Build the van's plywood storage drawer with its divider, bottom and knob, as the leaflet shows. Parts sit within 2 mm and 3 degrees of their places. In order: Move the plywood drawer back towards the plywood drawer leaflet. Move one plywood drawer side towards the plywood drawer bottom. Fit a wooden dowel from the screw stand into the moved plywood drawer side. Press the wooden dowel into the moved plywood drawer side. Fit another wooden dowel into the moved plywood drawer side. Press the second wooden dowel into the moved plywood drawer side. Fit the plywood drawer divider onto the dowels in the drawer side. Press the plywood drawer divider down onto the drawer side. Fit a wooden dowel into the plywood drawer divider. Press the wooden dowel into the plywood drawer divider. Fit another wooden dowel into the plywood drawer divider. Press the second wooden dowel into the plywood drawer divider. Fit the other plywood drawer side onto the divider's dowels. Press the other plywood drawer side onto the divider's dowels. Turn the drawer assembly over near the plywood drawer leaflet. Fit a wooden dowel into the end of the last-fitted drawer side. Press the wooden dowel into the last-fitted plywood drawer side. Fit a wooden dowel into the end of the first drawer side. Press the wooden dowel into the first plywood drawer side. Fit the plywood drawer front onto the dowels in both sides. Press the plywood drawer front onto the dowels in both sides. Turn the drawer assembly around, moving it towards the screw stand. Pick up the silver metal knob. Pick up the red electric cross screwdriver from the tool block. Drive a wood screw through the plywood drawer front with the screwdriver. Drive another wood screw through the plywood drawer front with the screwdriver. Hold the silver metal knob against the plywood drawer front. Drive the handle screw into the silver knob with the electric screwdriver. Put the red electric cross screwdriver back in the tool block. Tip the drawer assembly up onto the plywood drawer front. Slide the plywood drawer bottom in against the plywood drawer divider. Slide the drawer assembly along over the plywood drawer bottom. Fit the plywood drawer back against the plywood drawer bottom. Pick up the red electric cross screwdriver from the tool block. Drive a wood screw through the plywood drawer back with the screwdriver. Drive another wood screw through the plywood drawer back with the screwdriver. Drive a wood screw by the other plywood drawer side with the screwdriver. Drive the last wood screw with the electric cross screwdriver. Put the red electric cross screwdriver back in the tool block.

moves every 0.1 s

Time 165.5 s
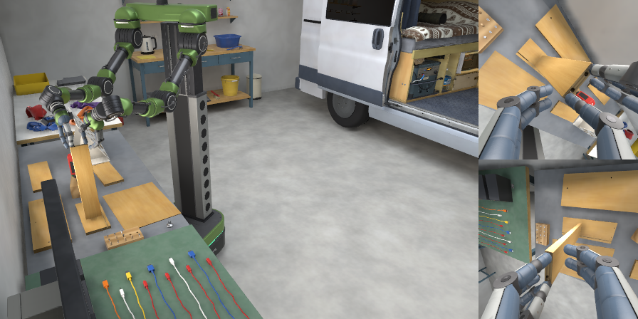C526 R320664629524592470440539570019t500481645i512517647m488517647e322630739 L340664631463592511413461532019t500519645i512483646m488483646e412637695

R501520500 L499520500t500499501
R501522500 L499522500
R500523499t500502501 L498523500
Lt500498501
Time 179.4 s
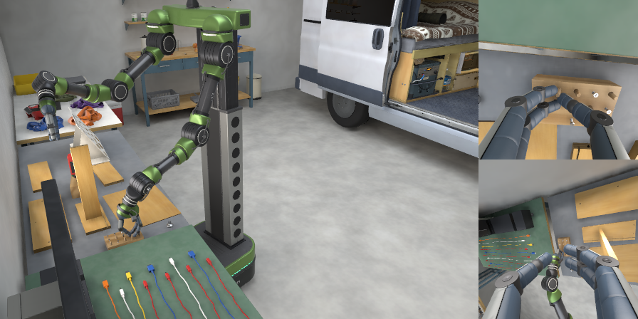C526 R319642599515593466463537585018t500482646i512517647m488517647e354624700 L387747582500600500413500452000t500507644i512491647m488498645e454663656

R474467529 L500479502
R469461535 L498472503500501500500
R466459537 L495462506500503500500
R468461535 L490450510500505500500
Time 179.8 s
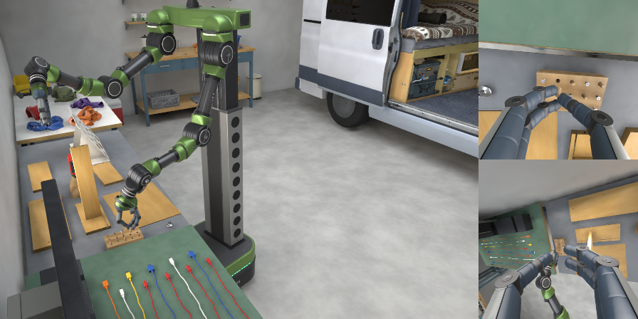C526 R308629610514593466463537585018t500482646i512517647m488517647e347621703 L386737583500600500412500453000t500507644i512491647m488498645e455665658

R473467530 L486439515500508500500
R480474523 L482433519500511499500
R487482516 L479432522500513499500
R493489509 L476432524500514500500
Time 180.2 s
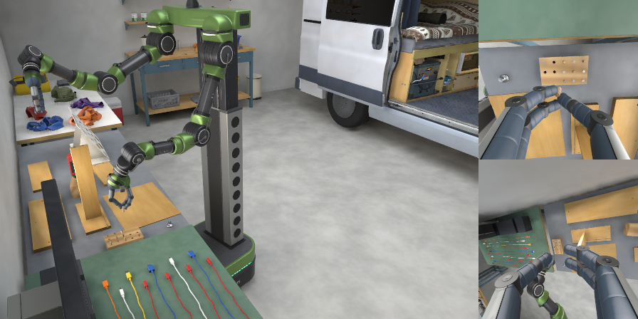C526 R301620618515593466463537585018t500482646i512517647m488517647e341616706 L379714590500600499406500465000t500507644i512491647m488498645e455665660

L474433526501515500500
L473434527501516500500i500509496
L471435528501517500500
L469437530501518500500
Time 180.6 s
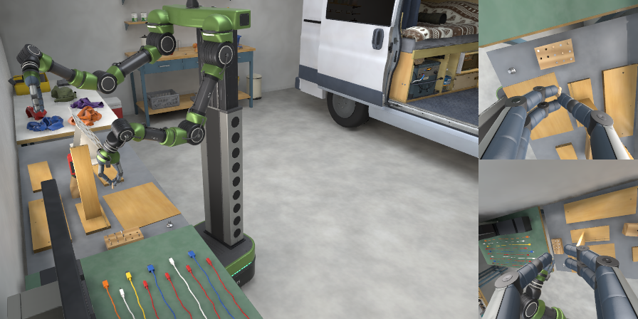C526 R300620618515593466463537585018t500482646i512517647m488517647e340615706 L369691599500600500401500484000t500507644i512491647m488498645e448663659

L468438531500518500500
L467440533500519500500
L465442535500520500500
L463445537501522500500
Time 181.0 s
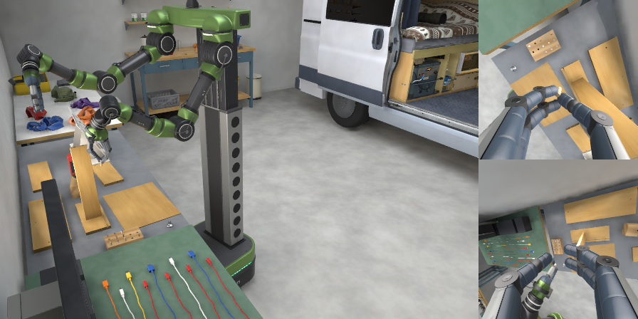C526 R300620618515593466463537585018t500482646i512517647m488517647e340615706 L357670611500600499400500508000t500507644i512491647m488498645e437656656

L461448538501523500500
L459453541501525500500
L457461542500525500500
L460478540500524500500
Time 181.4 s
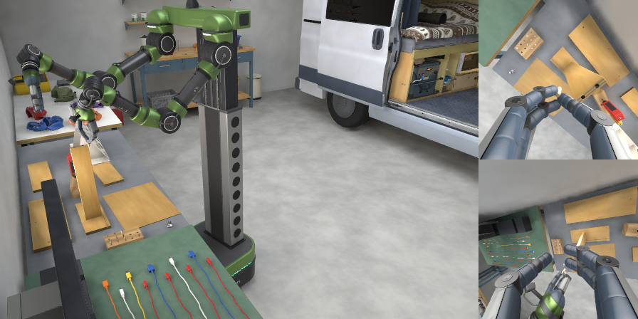C526 R300620618515593466463537585018t500482646i512517647m488517647e340615706 L342654624500600500407500537000t500507644i512491647m488498645e423646655

L465493535500520500500
L477505524501514500500
L489510513
L497508505500503501500
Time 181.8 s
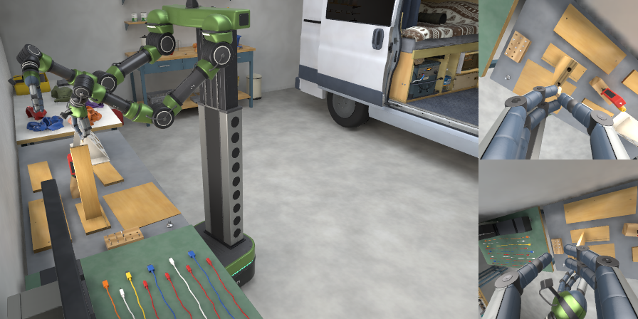C526 R300620619515593466463537585018t500482646i512517647m488517647e340615706 L334656633501600500414501552000t500507644i512491647m488498645e417641657

hold
L502501500
hold
Lt500495498i500510496
L501499500
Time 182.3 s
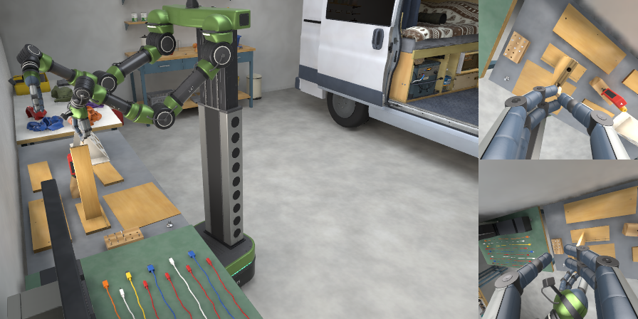C526 R300620618515593466463537585018t500482646i512517647m488517647e340615706 L334657633500600500415500552000t500507644i512491647m488498645e417642658

hold
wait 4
R502499501
R503499501
L502499500
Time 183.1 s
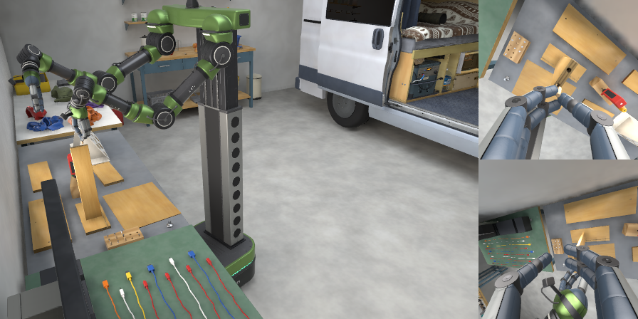C526 R300619618515593466463537585018t500482646i512517647m488517647e340615706 L334657632500600500415500552000t500508645i512491647m488498645e417642658

hold
hold
hold
L501501501496500497500
L501502501492500494500
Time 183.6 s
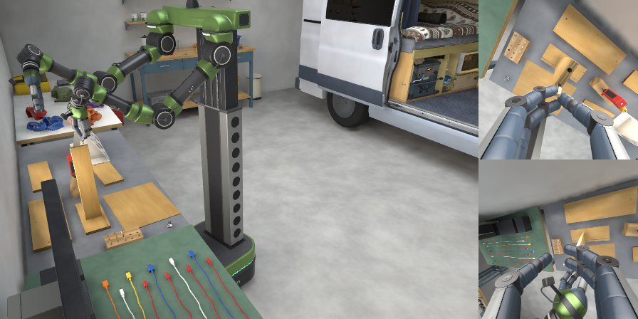C526 R301619618515593466463537585018t500482646i512517647m488517647e341615706 L334657632500600499415500552000t500508645i512491647m488498645e417642658

L500503501492500494500
R501499501 L501504501495500496500
L501505501498500498500
L502504500
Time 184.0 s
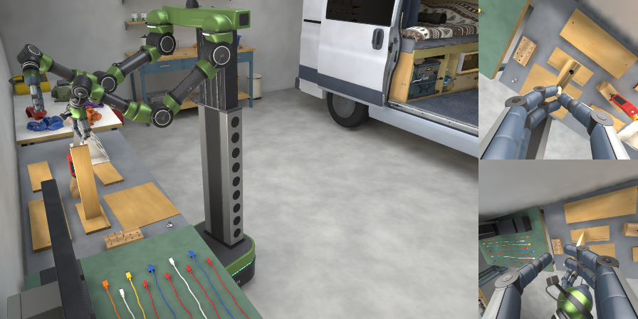C526 R301620619515593466463537585018t500482646i512517647m488517647e341615706 L334658632507599491415510551000t500508645i512491647m488498645e415641660

L502503500
hold
hold
hold
hold
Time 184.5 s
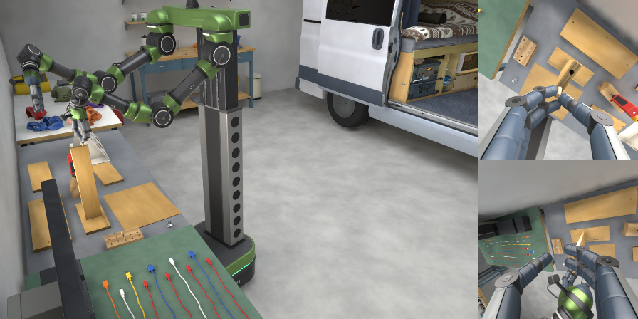C526 R301619618515593466463537585018t500482646i512517647m488517647e341615706 L334659632507599491415510552000t500508645i512491647m488498645e415641660

L502495500
L502491500
L501491500
L501494501
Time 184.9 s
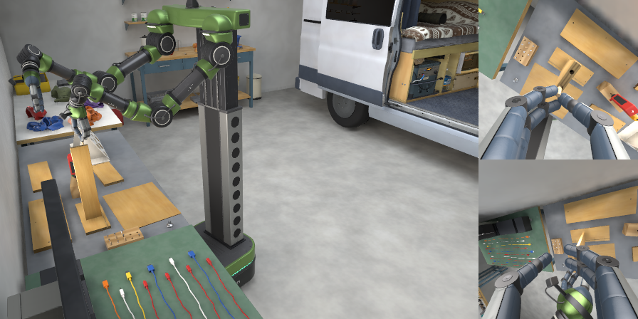C526 R301620618515593466463537585018t500482646i512517647m488517647e341615706 L334657632507599491415510552000t500508645i512491647m488498645e415641660

hold
hold
hold
L500501500
L499504500
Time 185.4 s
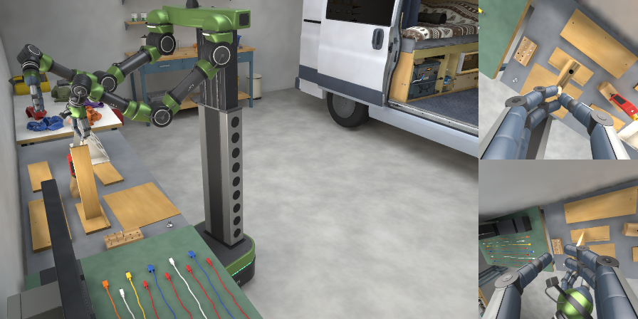C526 R301620618515593466463537585018t500482646i512517647m488517647e341615706 L334657632507599491415510552000t500508645i512491647m488498645e415640660

L500505501
L501505501
hold
hold
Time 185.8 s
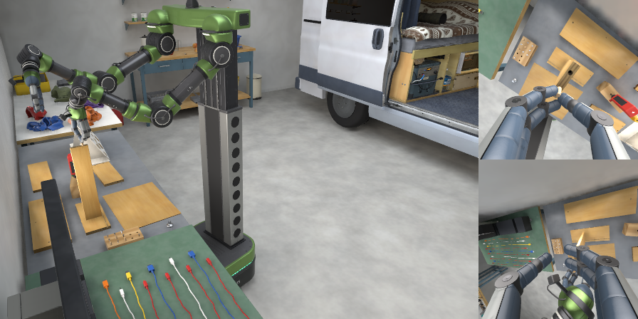C526 R301620618515593466463537585018t500482646i512517647m488517647e341615706 L333659632507599491415510551000t500508645i512491647m488498645e415641660

hold
hold
hold
L501495500
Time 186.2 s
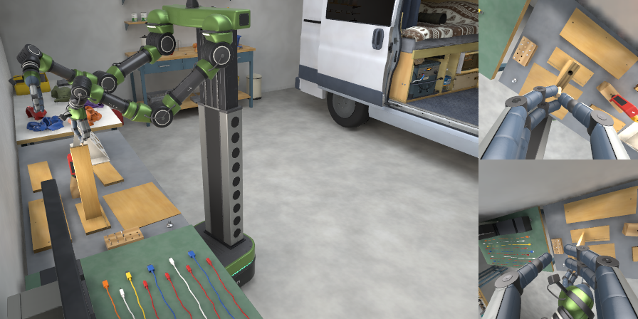C526 R301620618515593466463537585018t500482646i512517647m488517647e341615706 L333659632507599491415510552000t500508645i512491647m488498645e415641660

L501491501
L501491501
hold
hold
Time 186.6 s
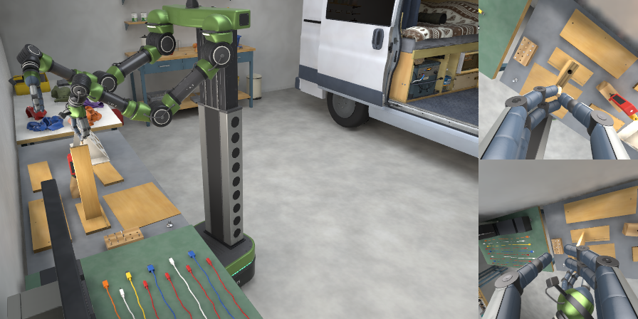C526 R301620618515593466463537585018t500482646i512517647m488517647e341615706 L333657632507599491415510552000t500508645i512491647m488498645e414640660

L502498500
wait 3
L501502500501500500500
L501505499
L501507499
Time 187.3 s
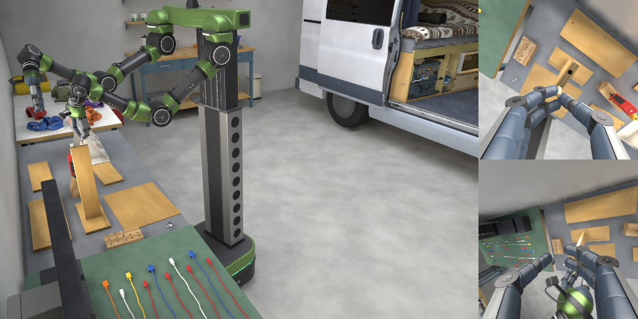C526 R301619618515593466463537585018t500482646i512517647m488517647e341615706 L333657632507599492415510552000t500508645i512491647m488498645e414640659

L501506500
hold
L502502501
Lt500495498i500510495
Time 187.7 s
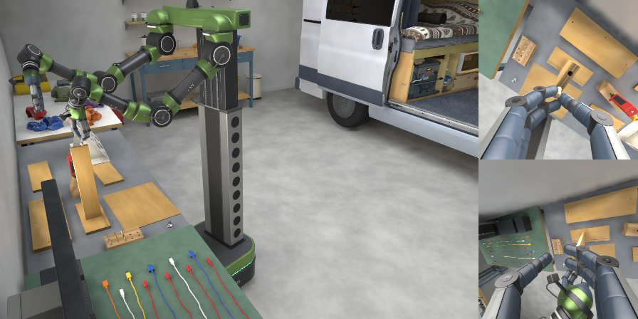C526 R301619618515593466463537585018t500482646i512517647m488517647e341615706 L333659632507599492415510552000t500508645i512491647m488498645e415640659

hold
hold
L501497500
L501493500
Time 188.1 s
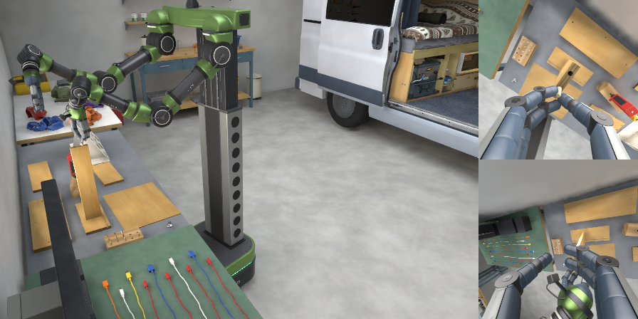C526 R301620618515593466463537585018t500482646i512517647m488517647e341615706 L333659632507599492415510552000t500508645i512492646m488498645e415640659

L502492500
hold
L502496501
hold
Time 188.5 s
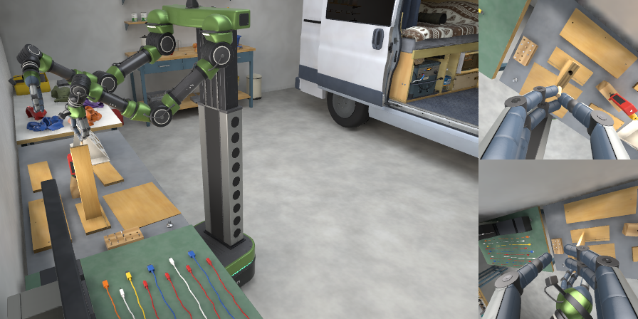C526 R301619618515593466463537585018t500482646i512517647m488517647e341615706 L333657632507599492415510552000t500508645i512492646m488498645e414640659

hold
hold
L501502500502500501500
L501505499504500501500
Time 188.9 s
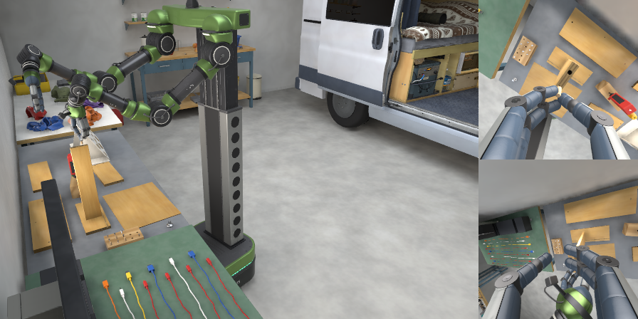C526 R301620618515593466463537585018t500482646i512517647m488517647e341615706 L333657632506600494415509552000t500508645i512492646m488498645e414640659

L501506499504500501500
L501505500
L502503501
L502502501
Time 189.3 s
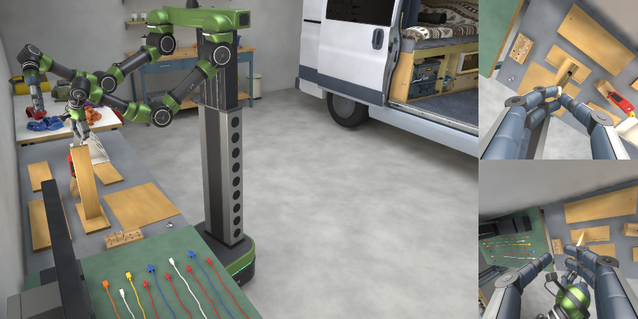C526 R301619618515593466463537585018t500482646i512517647m488517647e341615706 L333659632506600496415507552000t500508645i512492646m488498645e415640658

hold
hold
hold
L501503500
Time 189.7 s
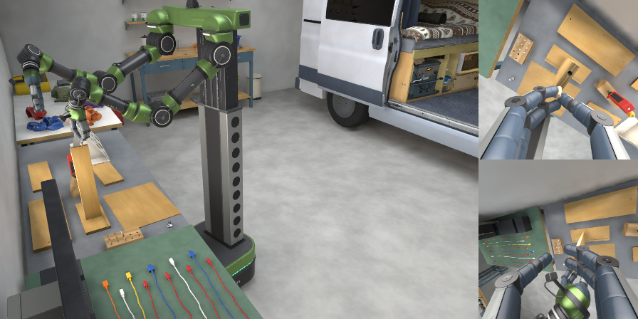C526 R301620618515593466463537585018t500482646i512517647m488517647e341615706 L333659632506600496415507552000t500508645i512492646m488498645e415640658

L501504500
L502504501
L502502501t500494497i500502500
hold
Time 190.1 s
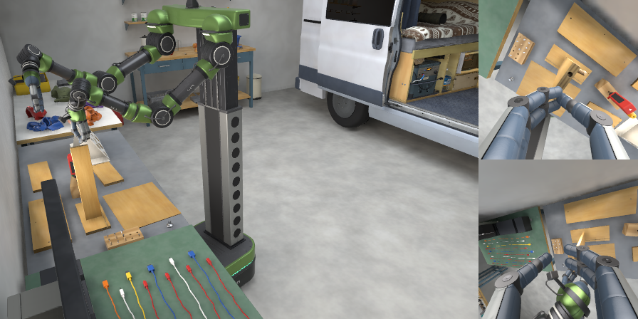C526 R301620618515593466463537585018t500482646i512517647m488517647e341615706 L333660632506600496415507552000t500506644i512497644m488498645e415641658

hold
Lt500495498
hold
hold
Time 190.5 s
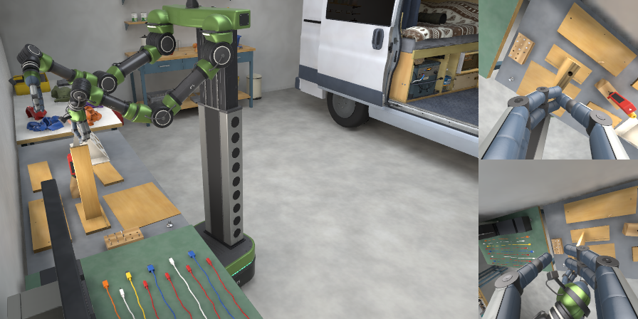C526 R301619618515593466463537585018t500482646i512517647m488517647e341615706 L333660632506600496415507552000t500505644i512496644m488497645e415641659

Lt500496498i500501500m500501499
Lt500502500i500496501m500496500
Lt500510502i500490502m500489502
Lt500513502i500488502m500487502
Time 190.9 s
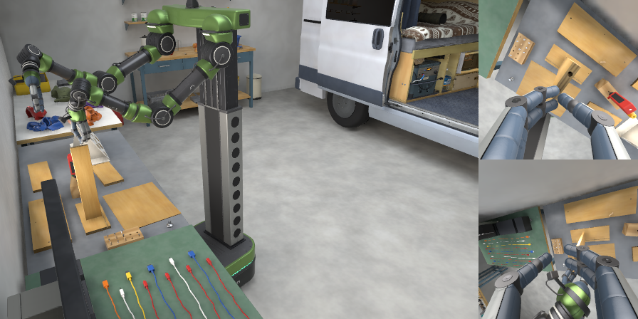C526 R301620618515593466463537585018t500482646i512517647m488517647e341615706 L333660632506600496415507552002t500510645i512491646m488491646e415641659

Li500490501
hold
hold
hold
L502496500
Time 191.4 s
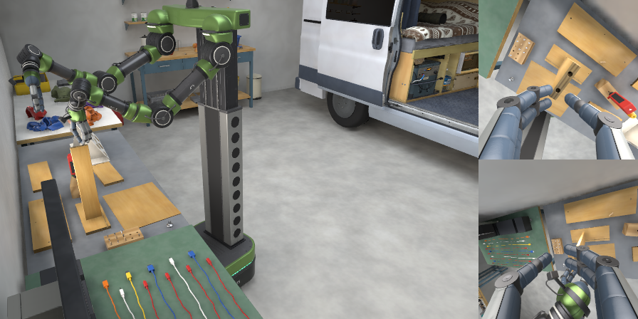C526 R301620618515593466463537585018t500482646i512517647m488517647e341615706 L333660632506600496415507552018t500518646i512483646m488483647e415641659

L504489498501500502500
L507485495502500503500
L512486491503499505500
L513493490503499505500
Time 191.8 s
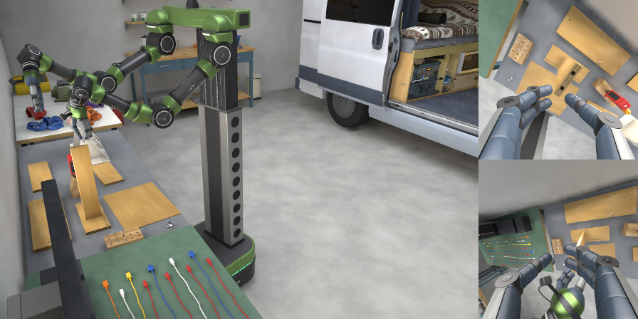C526 R301620618515593466463537585018t500482646i512517647m488517647e341615706 L335656630502600499414502552018t500518646i512483646m488483647e416641657

L510501493
L505507497
L502510500
L501511501
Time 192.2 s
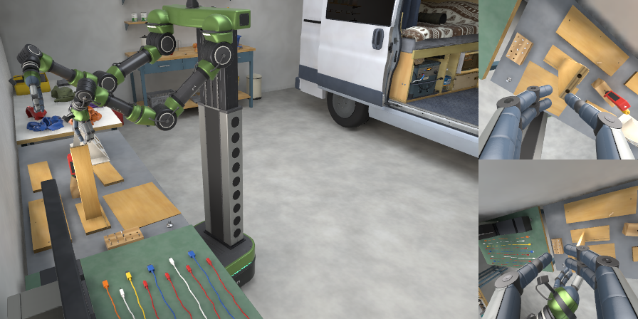C526 R301620618515593466463537585018t500482646i512517647m488517647e341615706 L337658628500600500414500551018t500518646i512483646m488483647e419643656

L501511501
L502511501
L502511501
L502510501
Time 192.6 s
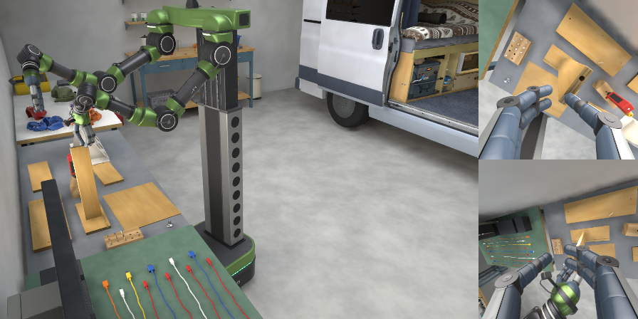C526 R301619618515593466463537585018t500482646i512517647m488517647e341615706 L337662629500600500414500551018t500518645i512483646m488483647e420645657

L501510500
L502512500
L502512500
hold
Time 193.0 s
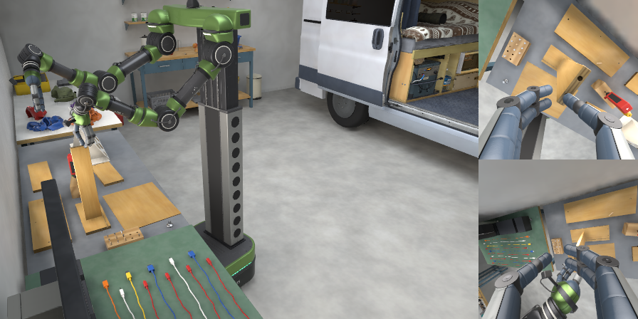C526 R301619619515593466463537585018t500482646i512517647m488517647e340615706 L336663629498600500414498551015t500515644i512483646m488483647e421645657

Lt500503502
Lt500504503
Lt500505503
L503511499500500498500t500506504
Lt500507504
Lt500507504
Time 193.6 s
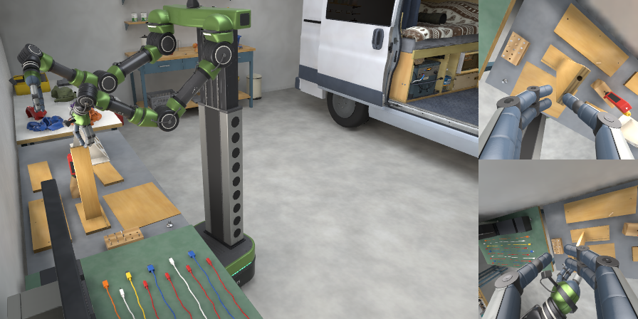C526 R301619619515593466463537585018t500482646i512517647m488517647e340615706 L336663629498600501414498552015t500515644i512483646m488483647e421645657

Lt500508504
L503508500t500508504
L503500500t500508504
L502491500t500508503
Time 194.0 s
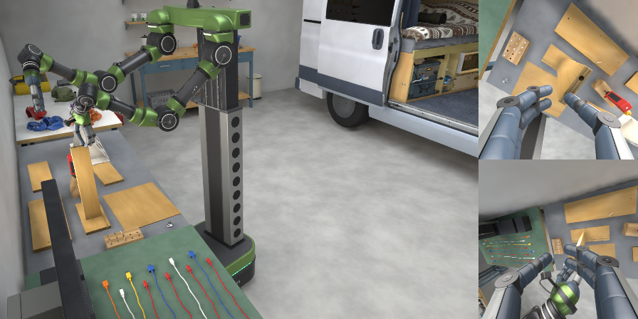C526 R301619618515593466463537585018t500482646i512517647m488517647e340615706 L337662629499600501414498552019t500519647i512483646m488483647e421645656

L501481500t500507502
L501474501t500503500
L502474502t500497498
L503480502t500495498
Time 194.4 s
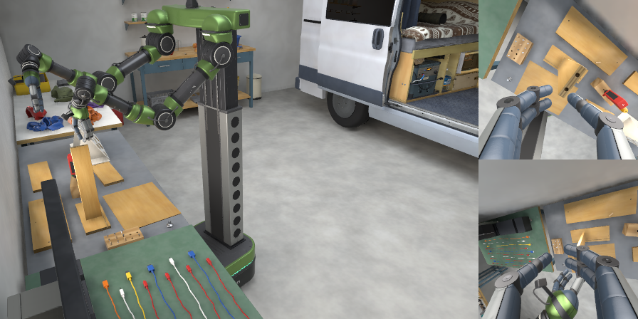C526 R300619618515593466463537585018t500482646i512517647m488517647e340615706 L336655628500600500414500551022t500522647i512483646m488483647e418642656

L502488501t500495498
hold
L501499500
hold
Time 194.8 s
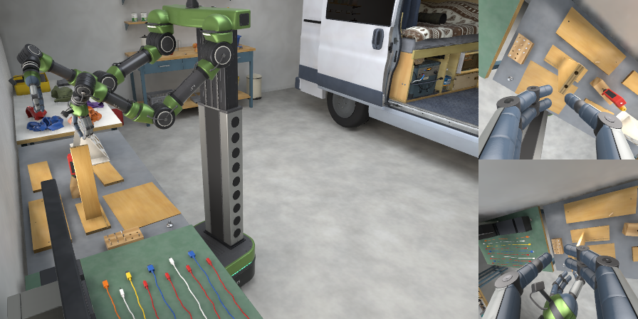C526 R301620618515593466463537585018t500482646i512517647m488517647e341615706 L337653628500600500414500551018t500518645i512483646m488483647e417641655

hold
hold
hold
Lt500502501i500498501m500498501
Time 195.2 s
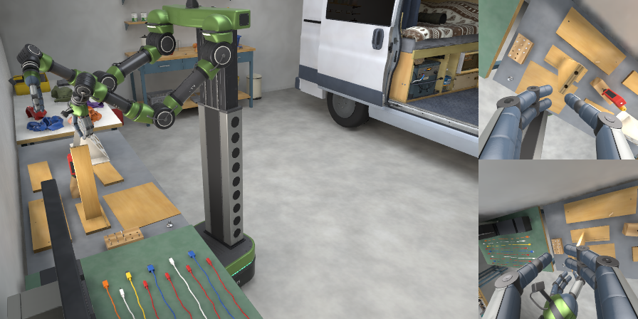C526 R301619618515593466463537585018t500482646i512517647m488517647e341615706 L337653629500600500414500551018t500518645i512483646m488483647e417641655

Lt500515504i500486504m500485504
Lt500535505i500465505m500465504
Lt500548500i500452500m500455500
Lt500542496i500457496m500457496
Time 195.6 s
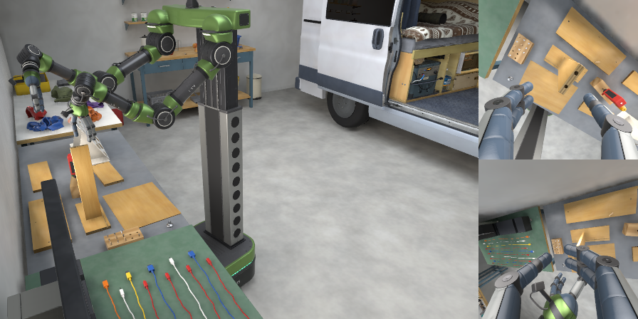C526 R301620618515593466463537585018t500482646i512517647m488517647e341615706 L337653628500600500414500551095t500558650i512444651m488446651e417641655

Lm500473495
hold
hold
hold
